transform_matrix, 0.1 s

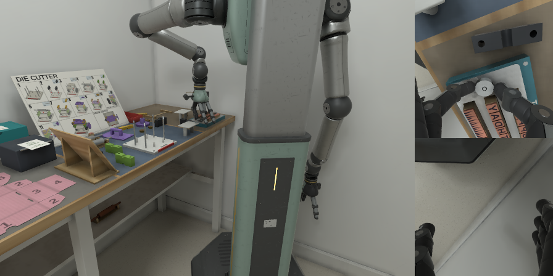R 150 -333 434, 1 -5 -100, 99 11 0, 126, tips 0 -75 145, 23 74 147, 0 74 147, -23 74 147. L 350 211 859, -1 1 -100, 86 50 0, 22, tips 0 22 144, 23 -92 138, 0 -18 146, -23 -92 138. Base. Camera -908 322 1207, 93 -11 -34, -11 -99 2
right matrix: -0.106 0.994 0.006 0.150 0.993 0.106 -0.052 -0.333 -0.052 0.000 -0.999 0.434; gripper: 0.126; thumb: 0.000 -0.075 0.145; index: 0.023 0.074 0.147; middle: 0.000 0.074 0.147; ring: -0.023 0.074 0.147
left matrix: -0.503 0.864 -0.007 0.350 0.864 0.503 0.010 0.211 0.012 -0.002 -1.000 0.859; gripper: 0.022; thumb: 0.000 0.022 0.144; index: 0.023 -0.092 0.138; middle: 0.000 -0.018 0.146; ring: -0.023 -0.092 0.138
base: 0.000 0.000 0.000

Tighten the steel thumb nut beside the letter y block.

right matrix: -0.106 0.994 0.005 0.150 0.993 0.106 -0.052 -0.333 -0.052 0.000 -0.999 0.434
left matrix: -0.868 0.497 -0.006 0.350 0.497 0.868 0.011 0.212 0.010 0.006 -1.000 0.858; thumb: 0.000 0.021 0.144; index: 0.023 -0.094 0.137; middle: 0.000 -0.018 0.145
